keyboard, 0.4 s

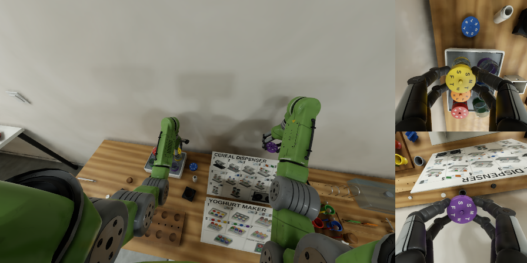R 377 562 367, 0 100 1, -96 0 29, 39, tips 19 -26 146, 18 29 146, -18 29 146, -18 -26 146. L -137 743 451, 1 100 0, -19 0 -98, 37, tips 19 25 146, 18 -28 146, -18 -29 146, -18 27 146. Base. Camera 882, 0 77 64, 100 0 0

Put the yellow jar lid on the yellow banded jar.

R> x15 ring 0 -1 0 L> d1 f8 s2 x15
